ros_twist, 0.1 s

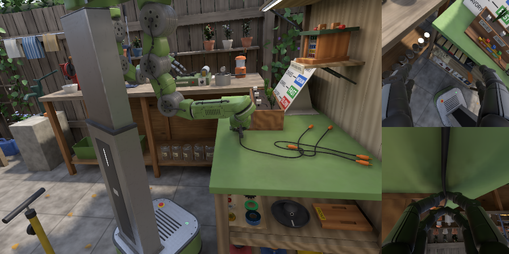R 351 -371 30, 61 47 -64, -61 79 0, 0, tips 18 -5 145, 18 4 146, -18 3 147, -18 -6 147. L 550 222 228, 37 -47 -80, -39 -86 32, 126, tips 18 74 147, 18 -74 147, -18 -74 147, -18 74 147. Base. Camera -488 -891 451, 65 66 -38, 68 -72 -9

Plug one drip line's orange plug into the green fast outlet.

right_twist: {linear: {x: -0.005, y: -0.005, z: 0.002}, angular: {x: 0.00, y: 0.00, z: 0.00}}
right_gripper: {position: 0.000}
right_thumb: {thumb_x: 0.000, thumb_y: 0.000, thumb_z: 0.000}
right_index: {index_x: 0.000, index_y: 0.000, index_z: 0.000}
right_middle: {middle_x: 0.000, middle_y: 0.000, middle_z: 0.000}
right_ring: {ring_x: 0.000, ring_y: 0.000, ring_z: 0.000}
left_twist: {linear: {x: 0.000, y: 0.000, z: 0.000}, angular: {x: 0.00, y: 0.00, z: 0.00}}
left_gripper: {position: 0.126}
left_thumb: {thumb_x: 0.000, thumb_y: 0.000, thumb_z: 0.000}
left_index: {index_x: 0.000, index_y: 0.000, index_z: 0.000}
left_middle: {middle_x: 0.000, middle_y: 0.000, middle_z: 0.000}
left_ring: {ring_x: 0.000, ring_y: 0.000, ring_z: 0.000}
cmd_vel: {linear: {x: 0.000, y: 0.000}, angular: {z: 0.00}}
